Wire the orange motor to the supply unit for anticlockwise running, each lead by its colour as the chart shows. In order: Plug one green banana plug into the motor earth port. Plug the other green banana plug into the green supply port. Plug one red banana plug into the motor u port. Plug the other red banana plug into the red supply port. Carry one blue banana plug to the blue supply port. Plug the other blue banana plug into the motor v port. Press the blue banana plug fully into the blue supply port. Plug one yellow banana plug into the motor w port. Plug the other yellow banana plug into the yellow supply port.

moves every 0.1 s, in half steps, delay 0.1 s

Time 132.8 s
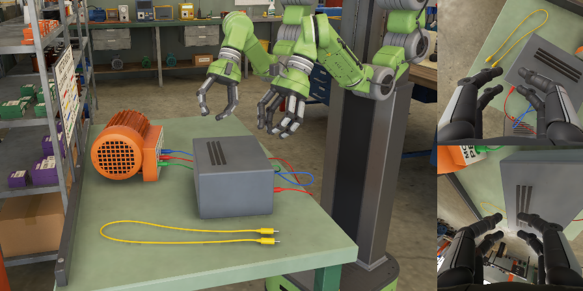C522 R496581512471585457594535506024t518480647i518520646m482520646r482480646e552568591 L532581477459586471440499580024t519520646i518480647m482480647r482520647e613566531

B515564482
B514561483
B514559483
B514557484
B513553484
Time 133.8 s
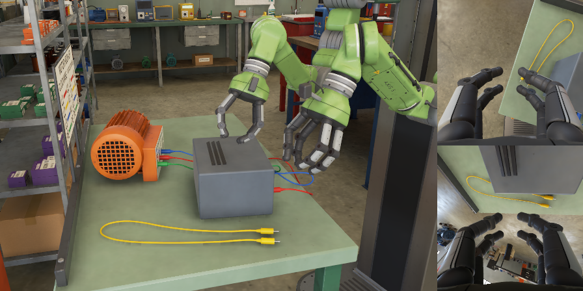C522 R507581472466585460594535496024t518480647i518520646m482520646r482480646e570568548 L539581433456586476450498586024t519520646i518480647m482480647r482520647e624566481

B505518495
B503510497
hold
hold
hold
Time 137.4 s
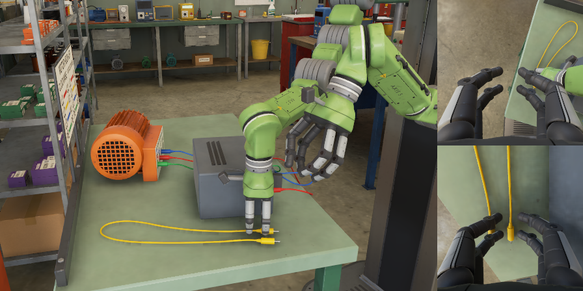C522 R521634458500600501507499600024t518480647i518520646m482520646r482480646e564558520 L539581427455586476451499587024t519520646i518480647m482480647r482520647e625566473

R501508503t500505500i500496500m500495500r500504500
Rm500496500
R501508503t500505500i500496500m500496500r500504500
Rt500505500i500496500m500496500r500504500
Ri500496500r500504500
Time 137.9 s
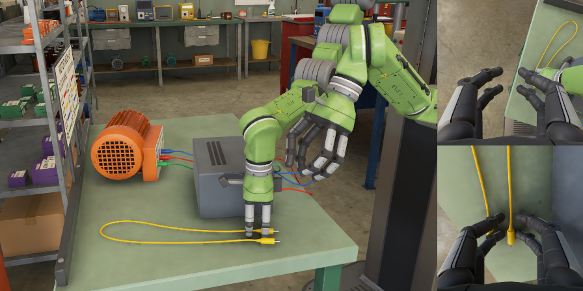C522 R520635457500600500507500600014t518486646i518516646m482517646r482484646e564558520 L539581427455586476451499587024t519520646i518480647m482480647r482520647e625566473

Rt500505500i500496500m500496500r500504500
Rt500505500i500496500r500504500
Ri500496500m500496500r500501500
Rt500504500i500496500m500501500r500499500
Rt500504500i500496500
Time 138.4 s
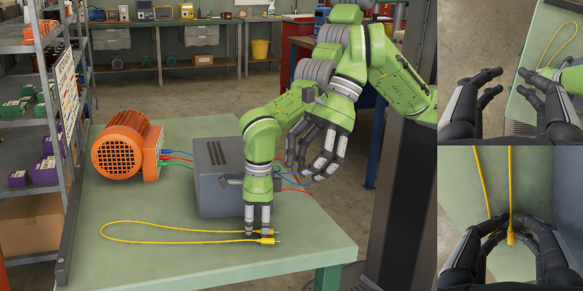C522 R520635457500600500507500600003t518492646i518511646m482514646r482487646e564558520 L539581427455586476451499587024t519520646i518480647m482480647r482520647e625566473

Rt500505500i500496500
Rt500505500i500495500
R504510508501500498500t500506500
Ri500493499
Rt500506497i500493497m500496499r500505499
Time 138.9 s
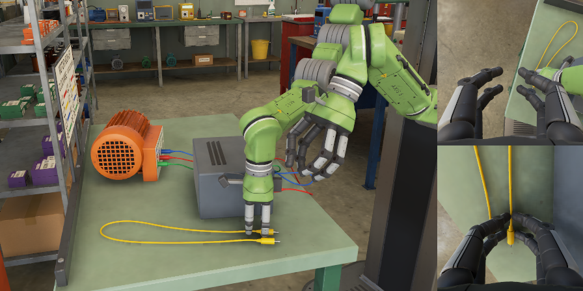C522 R520634457499600499507501600000t518494648i518511648m482515646r482486646e564558520 L539581427455586476451499587024t519520646i518480647m482480647r482520647e625566473

Rt500509495i500487494m500490497r500510497
Rt500512493i500483492m500486495r500514495
R504508508t500512494
R504494508
R504476508500502500500t500512495m500489496
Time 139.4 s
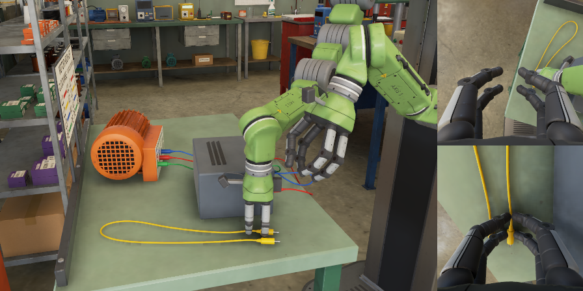C522 R520634457499600499507501600000t518495647i518510647m482513646r482489646e564558520 L539581427455586476451499587024t519520646i518480647m482480647r482520647e625566473

R502448505495514502500
R505426504490530505500
R502406505485544507500
R504394506481554506500
R508390513479558505500 L498504506499502497500
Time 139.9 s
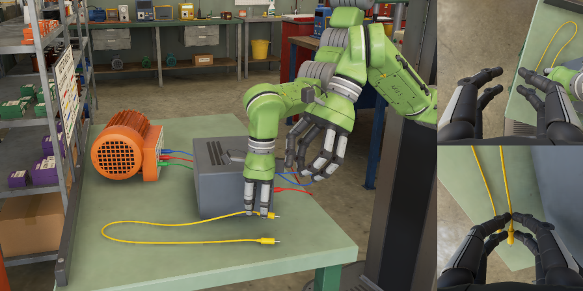C522 R521620458495600493527508596000t518495648i518511647m482513646r482489646e568561526 L539581427455586476451499587024t519520646i518480647m482480647r482520647e625566473

R515392522478558503500 L492512510498506493500
R526400535478554501500 L485526518501512485500
R536406549478552501500 L478536526500518481500
R544414560477548498500 L471544532500524477500
R549426566478546496500 L471550534501526475500
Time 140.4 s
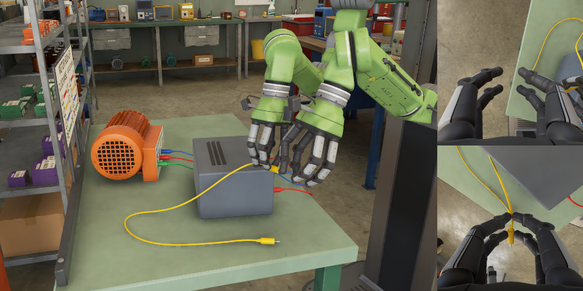C522 R525592465484596477569528567000t518495648i518511647m482513646r482489646e575564537 L536586430462590480459503591024t519520646i518480647m482480647r482520647e622565472

R548454568474550495500 L470552536503526473500
R545486563469556491500 L470552536505528474500
R530532541472550490500 L469552533504528476500
R513566517477538492500 L469552533506528477500
R505562504485524495500 L467552533508528477500
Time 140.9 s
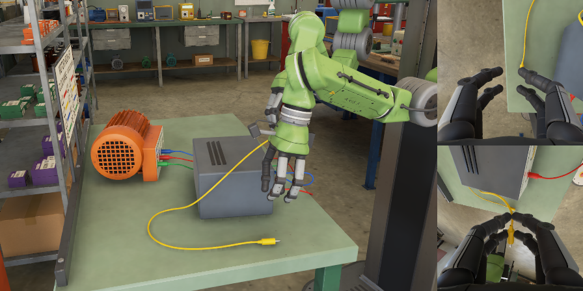C522 R536586480474588461593534516000t518496648i518511647m482513646r482489646e589576557 L527603441484598491488507599024t519520646i518480647m482480647r482520647e606560470

R502538501492514497500 L470554532507528479500
R502518501496506499500r500511496 L475560527508524484500
L484562522507518487500
L493548513
L499532504
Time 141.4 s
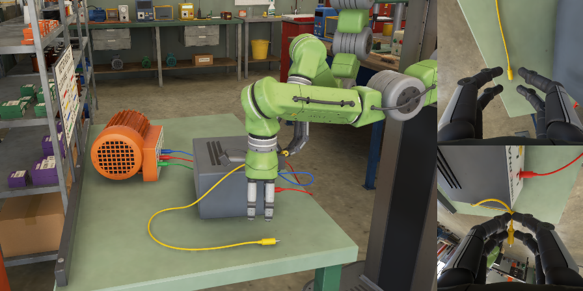C522 R536594480472587459594533505000t518496648i518511647m482513646r482489646e591579560 L520618447500600500509500600024t519520646i518480647m482480647r482520647e595557469

L502516501
hold
hold
L500498500500502500500
hold
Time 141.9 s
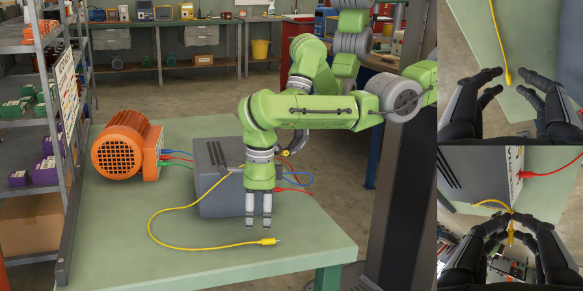C522 R536593480472587459594533506000t518496648i518511647m482513646r482489646e591579560 L520622448500600500510500600024t519520646i518480647m482480647r482520647e594558469

L502498501500500500500
hold
hold
R504498501
hold
hold
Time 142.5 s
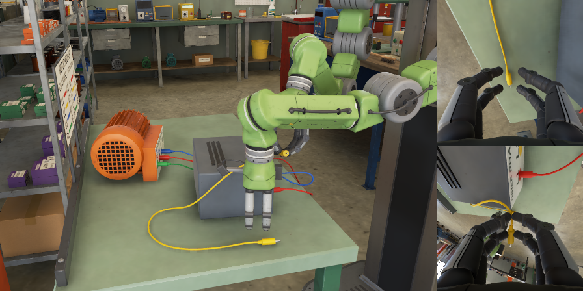C522 R537593480472587459594533506000t518496648i518511647m482513646r482489646e592579560 L520622448500600500510500599024t519520646i518480647m482480647r482520647e594558469

hold
L502504501500496500500
L503510499500490500500
L504522495500482500500
L505532491500476500500
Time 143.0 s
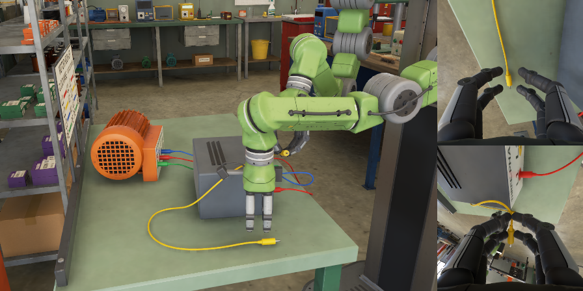C522 R537593480472587459594533506000t518496648i518511647m482513646r482489646e592579560 L520624447500600500505500600024t519520646i518480647m482480647r482520647e594558469

L506540494499478502500
L504542495499484502500
L503538497
L502526501500498500500t500498500i500503500m500503500r500497500
L502512501t500495500i500505500m500506500r500495500
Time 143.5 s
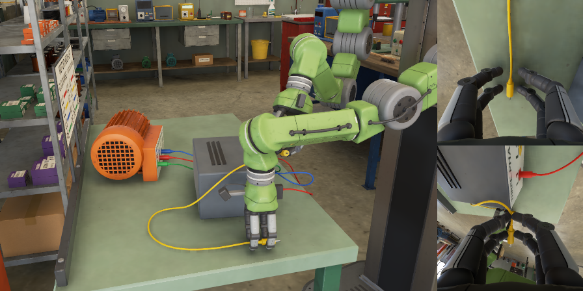C522 R537593480472587459594533506000t518496648i518511647m482513646r482489646e592579560 L521634446500600500490500600024t519520646i518480646m482480647r482520647e594561468

Lm500505500r500495500
L506510502t500495500i500505500m500505500r500495500
R501500498 Lt500495500i500505500m500505500r500495500
L506508502502500501500i500505500m500505500
Lt500496500i500505500m500505500r500496500
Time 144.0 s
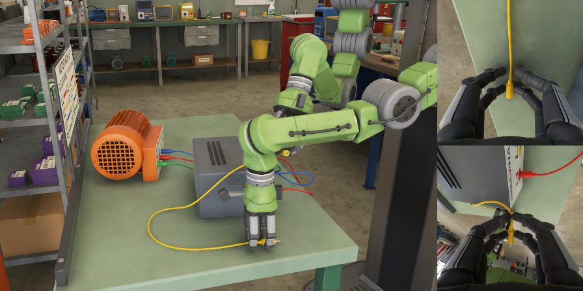C522 R537593480472587459594533506000t518496648i518511647m482513646r482489646e591579560 L520634446500600500490500600009t519512646i518487647m482486646r482514646e594561468

Lt500496500i500505500m500499500r500501500
Lt500496500i500505500m500499500r500501500
Lt500496500i500505500r500501500
Lt500495500i500505500
Lt500495500i500505500
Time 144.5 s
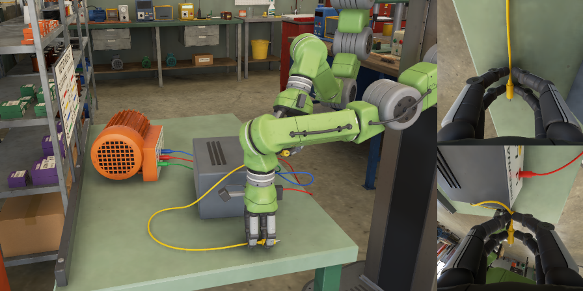C522 R537593480472587459594533506000t518496648i518511647m482513646r482489646e591579560 L520634446499600500490500600001t519509647i518491647m482486646r482514646e594562468

Lt500498499i500502499
Lt500495498i500508497m500506498r500494498
Lt500491496i500513494m500512496r500488496
Lt500489495i500516493m500514495r500486495
L506506502
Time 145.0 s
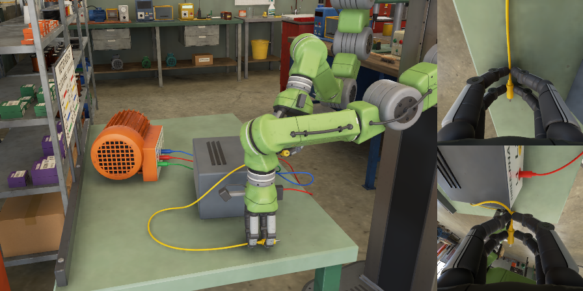C522 R537593480472587459594533506000t518496648i518510647m482513646r482489646e591579560 L520634446499600500490500600000t519508647i518491647m482488646r482513646e594562468

L506494502
L506476502501498498500
L502446501499486502500
R501496503 L503422503499472504500
R495494509501504498500 L504406506500456506500
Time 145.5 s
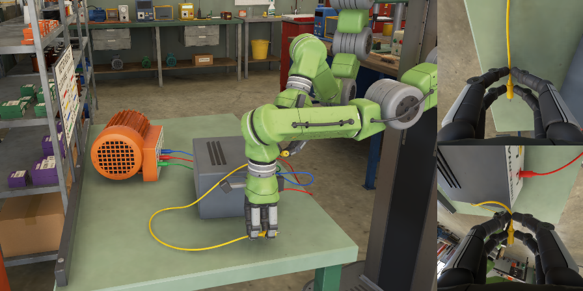C522 R536593480472587459594533506000t518495648i518510647m482513646r482489646e591579560 L521625446498600500479500598000t519508647i518491647m482488646r482513646e596561469

R483490519501510496500 L507400509503440510500
R462484535504520495500 L509414516505428510500
R444478550505528493500 L511432523507420511500
R431476562505532491500 L511442527506418513500
R426472571505534491500 L513446528508418513500
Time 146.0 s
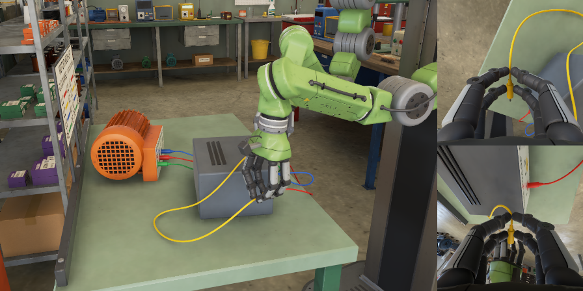C522 R526590489470589466596528490000t518495648i518510647m482513646r482489646e588577559 L522605450488599499429492570000t519508647i518491647m482488646r482513646e601560471

R427472578505534493500 L513446528512420513500
R434474583504534495500 L514446526514420514500
R443476588504532495500 L514446526516420514500
R451478595504530495500 L513446528518420515500
R462478601505528498500 L513446528521422514500
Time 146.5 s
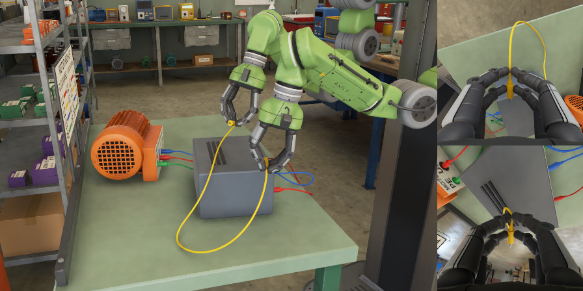C522 R507582514468592479589522460000t518495648i518510647m482513646r482489646e579571559 L525589458474597497404474492000t519508647i518491647m482488646r482513646e608564475

R471478604504528499500 L512446526522422514500
R477480606504528499500 L512446526524424515500
R479480607504526499500e503476522 L514446526526424516500e501502504
R479480605504526499500 L514446526529424515500
R479480605504528499500 L514446526529424515500
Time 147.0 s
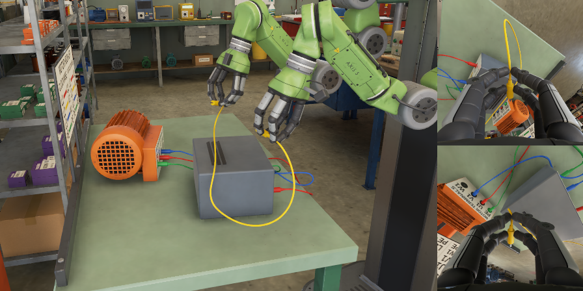C522 R499577540465593489578522442000t518496648i518510647m482513646r482489646e579567564 L528575464463593496434471431000t519508647i518491647m482488646r482513646e610565477

R481482606504528499500 L512448526531426515500
R483478607502526501500 L512448526533428516500
R485478607503526503500 L513450524533434516500
R488480606503526503500 L512456521529444513500
R498478606503528503500 L508470513522458510500
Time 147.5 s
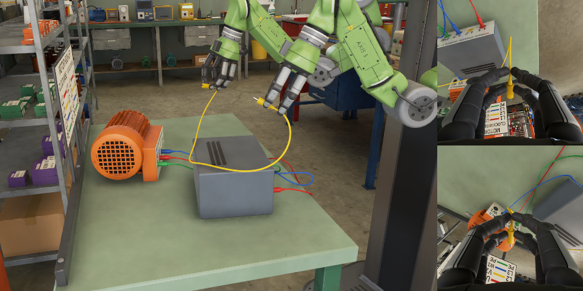C522 R494572569464593499561523425000t518495648i518510647m482513646r482489646e577563570 L530561471453588494496491401000t519508647i518491647m482488646r482513646e610565480

R510478608503530503500 L506482508513474505500
R517478606503530503500 L505490504506490502500
R520476605502530505500 L504496499502498501500
R518476604504530506500
R516474603504532508500
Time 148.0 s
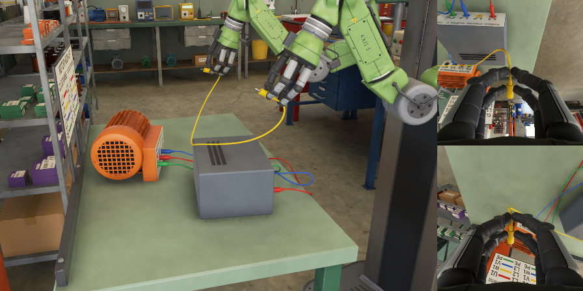C522 R496567599462592510538526411000t518495648i518510647m482513646r482489646e575560576 L531558473451587494513500401000t519508647i518491647m482488646r482513646e610563481

R523474602503534510500
R533472599503534510500
R539474588503534510500
R540474574503532510500
R531480551502524507500
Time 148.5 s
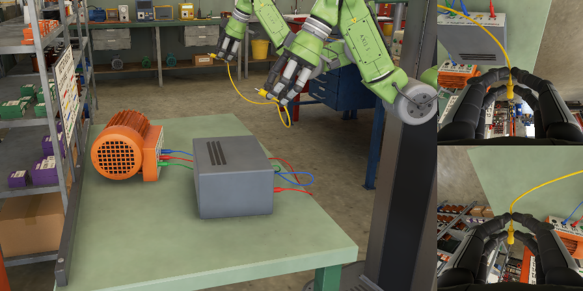C522 R503560626459588524506529404000t518495648i518510647m482513646r482489646e574560584 L531558473451587494512500401000t519508647i518491647m482488646r482513646e610563480

R522488529502514505500
R510494512501508503500
hold
R503496499
hold
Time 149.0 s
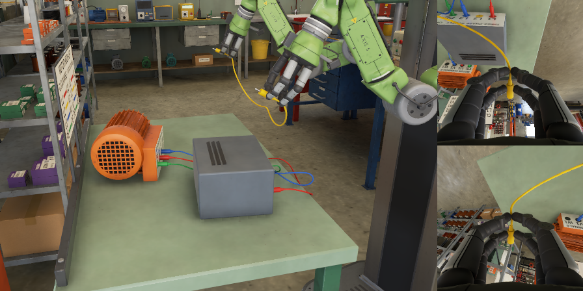C522 R506558632459587528496529404000t518495648i518510647m482513646r482489646e575560586 L531558473451587494512500401000t519508647i518491647m482488646r482513646e610563480

hold
hold
Re514488490 Le533476501
R503498497 L505500498
hold
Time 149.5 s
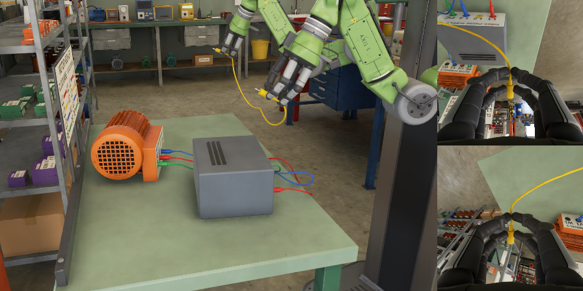C522 R506558632460587528496529404000t518495648i518510647m482513646r482489646e576559585 L531558473451587494512500401000t519508647i518491647m482488646r482513646e610563480

hold
hold
hold
hold
hold
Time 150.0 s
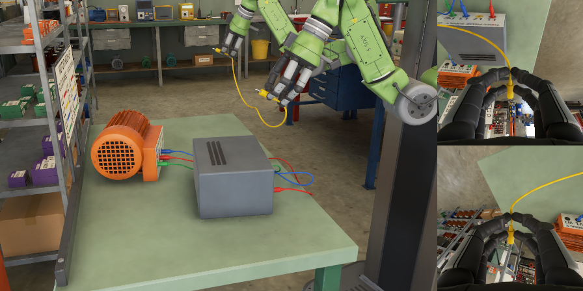C522 R506558632459587528496529405000t518495648i518510647m482513646r482489646e577558585 L531558473451587494512500401000t519508647i518491647m482488646r482513646e610563480

hold
hold
hold
hold
hold
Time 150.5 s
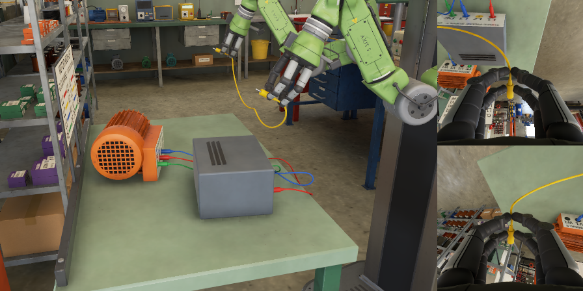C522 R506558632459587529496529405000t518495648i518510647m482513646r482489646e577558585 L531558473451587494512500401000t519508647i518491647m482488646r482513646e610563480

hold
hold
hold
hold
hold
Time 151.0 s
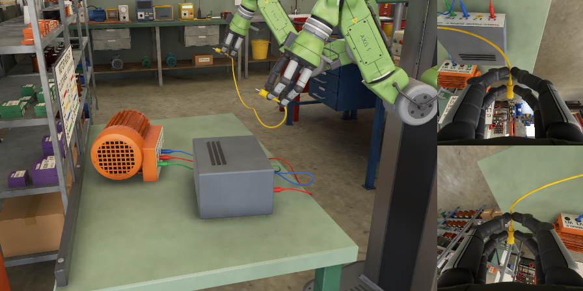C522 R506558632459587529496529405000t518495648i518510647m482513646r482489646e577558585 L531558473451587494512500401000t519508647i518491647m482488646r482513646e610563480

hold
hold
hold
hold
hold
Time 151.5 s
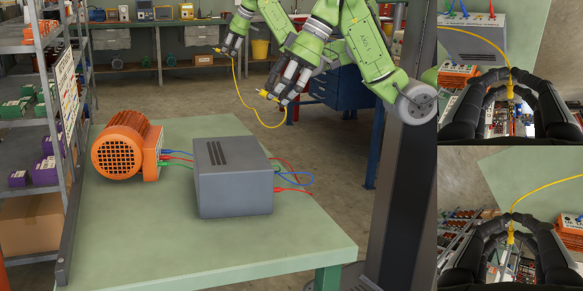C522 R506558632459587529496529405000t518495648i518510647m482513646r482489646e577558585 L531558473451587494512500401000t519508647i518491647m482488646r482513646e610563480

R503508492t500513494i500481492m500486495r500513494 L507508505501500498500t500488495i500518492m500514494r500486494
R504518484497498497500t500516492i500477489m500482492r500517492 L510520512499500496500t500485493i500522489m500518492r500482492
R503536473494498492500t500516491r500518491 L517538523501500492500r500481492e526506511
R500554464491500488500i500477488m500482491 L522556533501502485500m500519491r500481491
R498570453490500486500i500478489 L524572545502502482500
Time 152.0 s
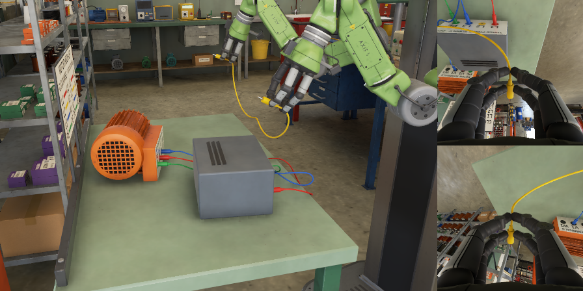C522 R506564628463589526498527404000t518497647i518509647m482513646r482489646e578559583 L533564476455589494512500401000t518507647i518491647m482488646r482512646e613565482

R495580447487498483500 L526582552503502480500
R494582445488498481500m500482492 L528584552503502480500
R495582443487498483500 L530584553503502480500
R497582442487498483500 L534584553503502480500
R500580441487498483500 L539582552501502479500
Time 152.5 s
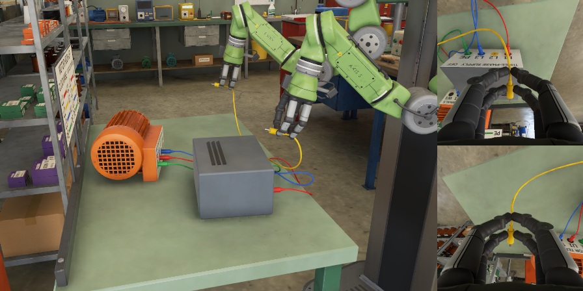C522 R505586613478596515502516401000t518497647i518508647m482512646r482489646e580565578 L541587491473596497510499401000t518507647i518491647m482488646r482512646e620571486

R503578439487498483500 L539582550503502480500
R503578437486498485500 L538584550503502480500
R495574432488498487500 L532588541503502480500
R483566428490500488500 L522588533502502482500
R462554429491500490500 L505584517504502484500
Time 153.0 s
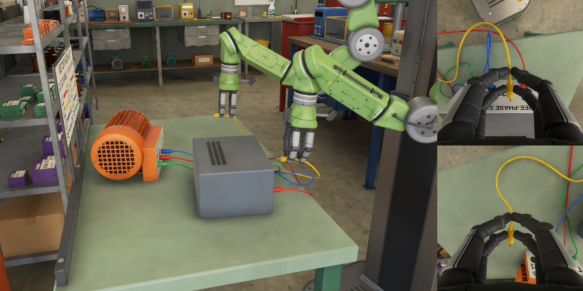C522 R504608595494600504505505400000t518497647i518508647m482512646r482489646e580570575 L550611504492600498509499400000t518507647i518491647m482488646r482512646e624578488

R446540432494498494500 L489572502502500488500
R430524439497498497500 L480546495503500492500
R420514444 L483522494
R413512452 L491506497
R412518460499498504500
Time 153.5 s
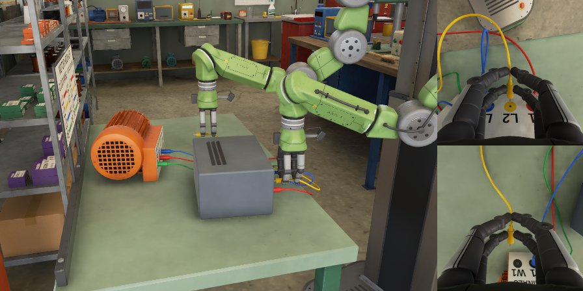C522 R487618578500600501506501400000t518497647i518508647m482512646r482489646e565571573 L547625505500600500508500400000t518507647i518491647m482488646r482512646e620580489

R421524476
R436528490
R455520496
R470510500
R487500502
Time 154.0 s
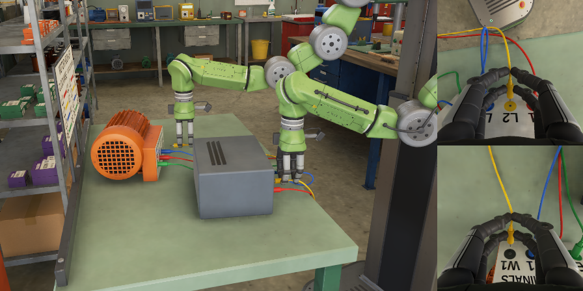C522 R469625573499600500507500400000t518497647i518508647m482512646r482489646e548565571 L546625505500600500508500400000t518507647i518491647m482488646r482512646e620580489

hold
hold
hold
hold
hold
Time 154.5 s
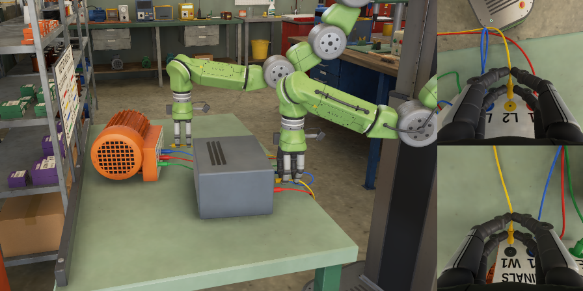C522 R468625573498600500507500400000t518497647i518508647m482512646r482489646e546564571 L547625505500600500508500400000t518507647i518491647m482488646r482512646e620580489

R500498500 L501500498
hold
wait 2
R499498497 L498498499
R494496498 L496498501
R492496499 L492500499
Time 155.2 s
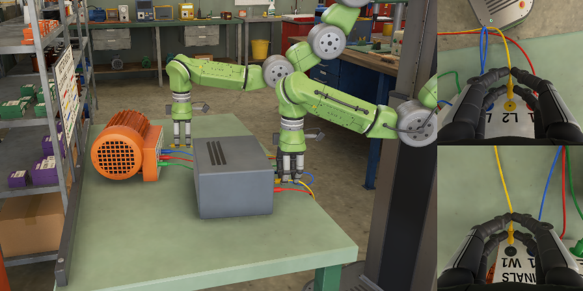C522 R467625573498600500507500400000t518497647i518508647m482512646r482489646e545564571 L546625505500600500508500400000t518507647i518491647m482488646r482512646e620580489

R490498499 L490498499
R490498499 L490498499
R492496499 L492498497
R492496499 L491498497
R492498499 L490498499
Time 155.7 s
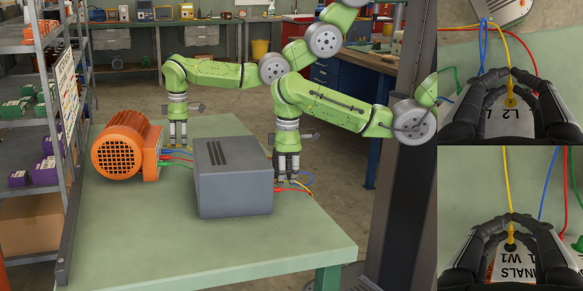C522 R464625573498600500507500400000t518497647i518509647m482512646r482489646e543562571 L543625504500600500508500400000t518507647i518491647m482488646r482512646e617579489

hold
R498496499
hold
hold
R494496500t500518490i500474486m500477489r500522489 L494498498t500482490i500527485m500523488r500477488
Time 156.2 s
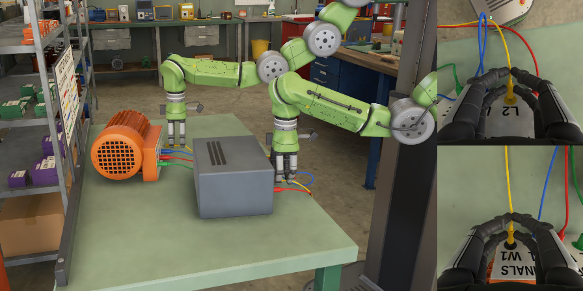C522 R463625573498600500507500400000t518497647i518509647m482512646r482489646e541561571 L542625504500600500508500400000t518507647i518491647m482488646r482512646e616579489

R489496500t500527483i500463475m500466479r500534479 L490498499t500473483i500538474m500535478r500465478
R485494499t500530479i500458469m500461474r500538473 L486496497t500470480i500543468m500539473r500460473
R485494499r500538473 L484496496t500470480
R481492500m500461474r500538473 L482496498t500470480
R479494499 L480496497
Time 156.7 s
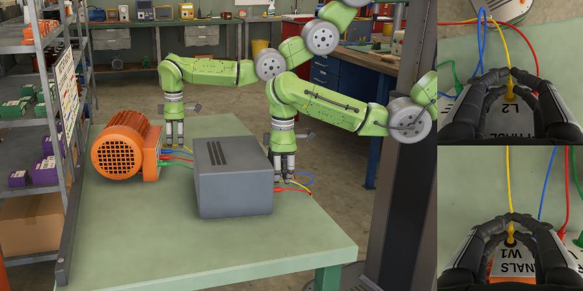C522 R461625573499600500507500400000t518498646i518508647m482512645r482490645e538558571 L540625504500600500508500400000t519504645i518496645m482489645r482511646e613578489

R481492500 Lt500473482i500538470
L486494497
R492494499 L492496497
R496496501 L498498499
R498498499 L500500500
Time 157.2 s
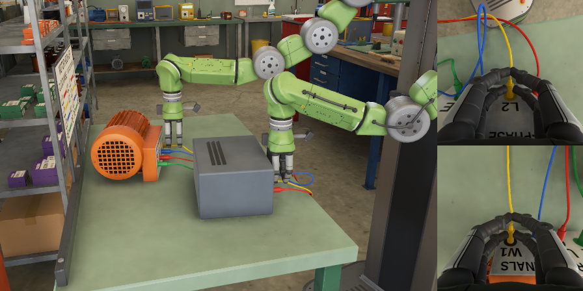C522 R460625573499600500507500400000t518498646i518508647m482512645r482490645e538558571 L539625504500600500508500400000t519504645i518496645m482489645r482511646e613578489

R498498499 L500500500
hold
hold
Rt500526482i500462473m500465477r500535477 Lt500476484i500535475m500535477r500464477
Rt500509492i500479487m500480489r500519489 Lt500491493i500517489m500520489r500480489
Rt500489499i500503498m500500499r500498499 Lt500509500i500494499m500499499r500500499
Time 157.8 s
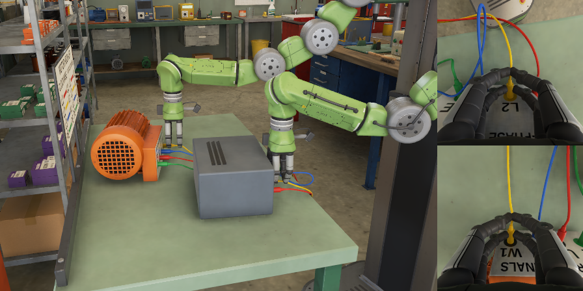C522 R460625573498600500507500400000t518498646i518508647m482512645r482490645e538559571 L539625504500600500508500400000t519505646i518496645m482489645r482511646e613578489

Rt500483500i500512500m500508501r500490501 Lt500515501i500484501m500491501r500508501
Rt500482501i500516501m500509501r500489501 Lt500516502i500482502m500490501r500509501
Rt500489502i500515502m500509502r500490502 Lt500509501i500484502m500490501r500509501
Rt500497501i500505501m500504501r500496501 Li500494501m500496501r500504501
Rm500501500r500500501 Lt500499500i500499500
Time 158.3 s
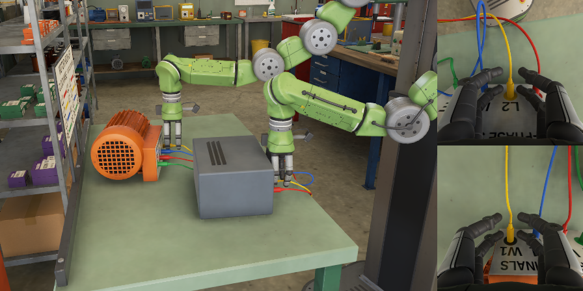C522 R459625573498600500507500400028t518479647i518522647m482521647r482478647e538559571 L539625504500600500508500400027t519521646i518478646m482479646r482521647e614578489

R508490501i500498500m500499500r500502500 L509492499i500502500m500501500r500499500
R511482500 L511482500
R515462499 L513464500m500501500
R517438500501500503500i500499500 L517442500499500502500
R520418505501500509500 L515420501502500507500r500499500
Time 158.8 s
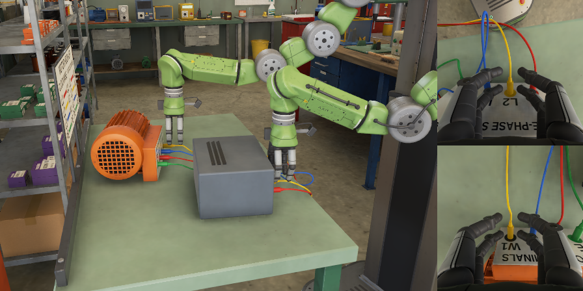C522 R462617573497600501507501400025t518480647i518521647m482520647r482480647e541560571 L541617504499600500508500400024t519520646i518480646m482479647r482521647e615577489

R516402508501500515500 L509404503505500515500
R515400516503500522500t500498500i500502500m500502500r500498500 L504402508506500524500t500503500i500498500m500498500r500502500
R520412528504500529500 L499412510506500530500
R523428536505500534500t500496500i500505500m500505500r500495500 L495426513508500532500t500505500i500495500m500495500r500505500
R523436538506500536500 L493436514509500533500
